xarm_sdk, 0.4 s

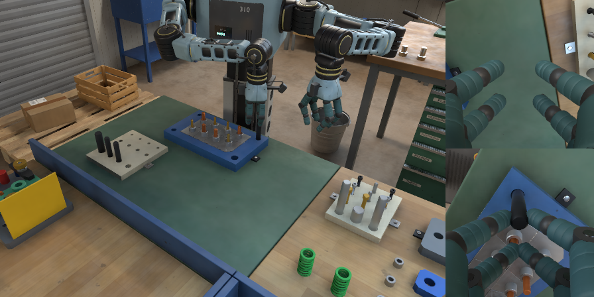R 374 158 983, 0 0 -100, 94 34 0, 10, tips 18 -14 130, 19 13 131, -19 4 130, -19 -7 130. L 459 359 1067, 0 0 -100, 55 83 0, 27, tips 18 21 131, 19 -22 131, -19 -21 131, -19 21 131. Base. Camera 1346 405 1570, -77 -28 -57, -35 94 1
right.set_servo_cartesian([374.2, 158.1, 982.8, 179.8, 0.0, 109.8])
right.set_gripper_position(78)
right.move_thumb(17.7, -13.6, 130.4)
right.move_index(18.6, 12.9, 131.0)
right.move_middle(-18.6, 4.3, 130.4)
right.move_ring(-18.6, -6.6, 130.3)
left.set_servo_cartesian([459.2, 358.6, 1066.9, -179.9, -0.2, 146.5])
left.set_gripper_position(203)
left.move_thumb(18.5, 21.3, 130.9)
left.move_index(18.6, -21.6, 131.2)
left.move_middle(-18.6, -21.4, 130.8)
left.move_ring(-18.6, 21.2, 130.6)
base.move(0.0, 0.0, 0.0)

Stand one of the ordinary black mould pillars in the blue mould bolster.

right.set_servo_cartesian([374.1, 158.2, 964.8, 179.8, 0.0, 109.9])
right.set_gripper_position(0)
right.move_thumb(17.7, -3.6, 126.5)
right.move_index(21.6, -4.1, 123.0)
right.move_middle(-18.6, -10.1, 122.3)
right.move_ring(-18.6, 7.3, 123.2)
left.set_servo_cartesian([459.1, 358.7, 1066.8, -179.9, -0.2, 146.5])
left.set_gripper_position(207)
left.move_thumb(18.5, 21.0, 130.7)
left.move_index(18.6, -22.0, 131.2)
left.move_middle(-18.6, -21.7, 130.8)
left.move_ring(-18.6, 20.9, 130.7)
base.move(0.1, 0.0, 0.0)
